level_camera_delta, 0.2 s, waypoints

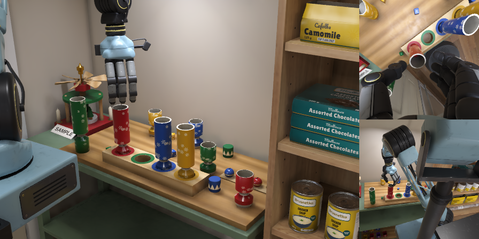R -185 471 1372, 4 99 -14, 24 -14 -96, 59, tips 0 -42 175, 30 40 178, 0 40 178, -30 40 178. Camera 717, 0 38 93, 100 1 0

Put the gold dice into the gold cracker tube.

R500500500500500500508t500494502i500509502m500505501r500509502
